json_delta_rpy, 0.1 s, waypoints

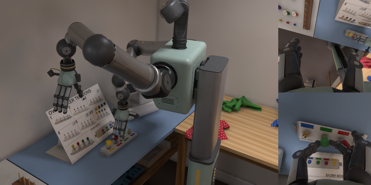R 363 -51 72, 1 0 -100, -8 100 0, 20, tips 0 -20 144, 23 78 145, 0 18 146, -23 84 143. L 410 340 428, 0 0 -100, 0 -100 0, 126, tips 0 76 145, 23 -74 147, 0 -74 147, -23 -74 147. Base. Camera -328 1329 1047, 36 -83 -43, -92 -40 2

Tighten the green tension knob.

{"right": {"position": {"x": 0.0, "y": -0.1, "z": 0.3}, "rotation": {"roll": 0.3, "pitch": 0.6, "yaw": -28.0}, "grip": 0.04, "thumb": {"thumb_x": 0.0, "thumb_y": 12.1, "thumb_z": -3.8}, "index": {"index_x": 0.0, "index_y": -0.4, "index_z": 0.2}, "middle": {"middle_x": 0.0, "middle_y": -18.6, "middle_z": -6.9}, "ring": {"ring_x": 0.0, "ring_y": 4.6, "ring_z": -4.1}}, "left": {"position": {"x": 0.1, "y": -0.2, "z": 0.1}, "rotation": {"roll": 0.0, "pitch": -0.1, "yaw": 0.0}}, "base": {"forward": -0.4, "left": -0.3, "turn_left": 0.0}}
